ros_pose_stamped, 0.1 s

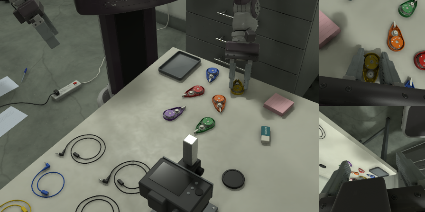R 352 -312 171, 24 37 -90, -97 1 -26, 94. L 569 174 25, 59 -32 -74, -48 -88 -1, 32. Camera 1347 -279 777, -70 19 -69, 30 95 -4
right_pose: {position: {x: 0.3519, y: -0.3115, z: 0.1705}, orientation: {x: -0.701, y: 0.676, z: 0.042, w: 0.223}}
right_gripper: {position: 0.0940}
left_pose: {position: {x: 0.5691, y: 0.1739, z: 0.0247}, orientation: {x: 0.903, y: -0.232, z: 0.351, w: 0.086}}
left_gripper: {position: 0.0317}

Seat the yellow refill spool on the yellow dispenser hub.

right_pose: {position: {x: 0.3521, y: -0.3115, z: 0.1705}, orientation: {x: -0.701, y: 0.676, z: 0.042, w: 0.223}}
left_pose: {position: {x: 0.5689, y: 0.1744, z: 0.0273}, orientation: {x: 0.903, y: -0.231, z: 0.351, w: 0.086}}
left_gripper: {position: 0.0417}
